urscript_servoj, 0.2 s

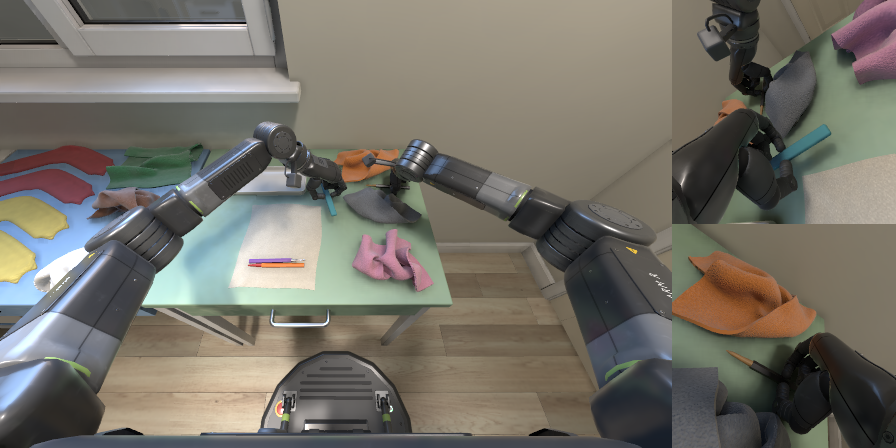R joints 75 32 -81 79 -141 65 -115, 641 -174 756, 0 0 -100, 99 -16 0, 1, tips 17 35 106, 19 56 108, 6 45 64, -10 42 58, -22 41 52. L joints 69 21 -62 74 79 -66 -33, 571 23 793, 1 0 -100, -27 96 0, 4, tips 18 -33 106, 18 -60 108, 6 -44 65, -10 -43 57, -22 -42 52. Torso joints 215. Base. Head 0 48. Camera 130 0 1291, 58 0 -82, 0 -100 0
servoj([1.3132, 0.5564, -1.4058, 1.3873, -2.4552, 1.1423, -2.0096]) # right
rq_move(253) # right
set_thumb([0.017, 0.035, 0.106]) # right
set_index([0.019, 0.056, 0.108]) # right
set_middle([0.006, 0.045, 0.064]) # right
set_ring([-0.010, 0.042, 0.058]) # right
set_little([-0.022, 0.041, 0.052]) # right
servoj([1.2121, 0.3680, -1.0756, 1.2888, 1.3849, -1.1581, -0.5761]) # left
rq_move(244) # left
set_thumb([0.018, -0.033, 0.106]) # left
set_index([0.018, -0.060, 0.108]) # left
set_middle([0.006, -0.044, 0.065]) # left
set_ring([-0.010, -0.043, 0.057]) # left
set_little([-0.022, -0.042, 0.052]) # left
set_torso([0.215])
set_base([0.000, 0.000, 0.0000])
set_head([0.0011, 0.8368])

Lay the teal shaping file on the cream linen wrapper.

servoj([1.3127, 0.5555, -1.4062, 1.3859, -2.4559, 1.1416, -2.0095]) # right
rq_move(255) # right
set_thumb([0.018, 0.038, 0.105]) # right
set_index([0.020, 0.052, 0.106]) # right
set_middle([0.007, 0.045, 0.064]) # right
set_ring([-0.010, 0.041, 0.058]) # right
set_little([-0.021, 0.041, 0.052]) # right
servoj([1.1869, 0.4372, -1.0787, 1.4260, 1.3035, -1.1329, -0.3853]) # left
rq_move(255) # left
set_thumb([0.018, -0.036, 0.105]) # left
set_index([0.019, -0.056, 0.106]) # left
set_ring([-0.011, -0.043, 0.057]) # left
set_little([-0.021, -0.041, 0.052]) # left
set_base([0.000, 0.000, 0.0001])
set_head([0.0030, 0.8374])
